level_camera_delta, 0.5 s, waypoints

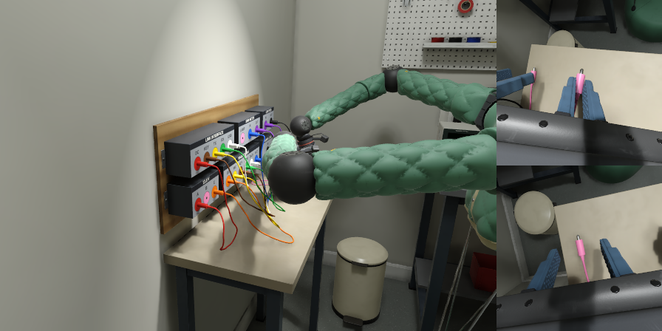R 292 489 1447, 35 93 -12, -33 0 -94, 61. L 246 476 1303, 56 78 27, -32 50 -81, 12. Base. Camera 1321, 0 30 95, 100 -1 0

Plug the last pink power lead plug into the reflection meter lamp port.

R499515501500500500461 L499500499500500500488 B500500500
